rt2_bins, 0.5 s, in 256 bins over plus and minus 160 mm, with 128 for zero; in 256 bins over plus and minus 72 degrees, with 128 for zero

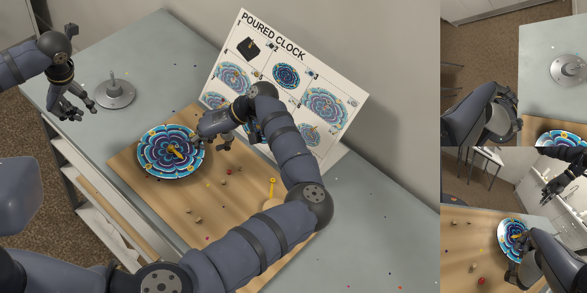R 562 -283 81, 0 3 -100, -6 100 3, 12, tips 18 28 107, 18 66 108, 6 43 74, -10 40 66, -21 39 59. L 599 37 147, -5 -57 -82, -7 -81 58, 32, tips 15 -23 124, 24 -70 125, 6 -70 125, -10 -41 66, -22 -39 60. Base. Camera -191 -281 1112, 60 -2 -80, 5 -100 6

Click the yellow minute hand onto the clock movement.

0 109 24 126 128 128 70 222 128 128 128 128 128 128 128 128 128 128 128 128 128 128 128 128 128 128 128 128 128 169 128 128 128 128 128 128 128 128 128 128 128 128 128 128 128 128 128 128
